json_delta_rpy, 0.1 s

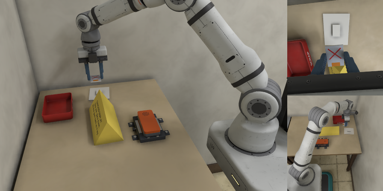R 549 -384 114, -1 0 -100, -100 1 1, 41. Base. Camera 556 569 558, -19 -85 -50, -98 22 -1

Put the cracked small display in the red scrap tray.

{"arm": {"position": {"x": 21.3, "y": 8.8, "z": 0.0}, "grip": 0.35}}
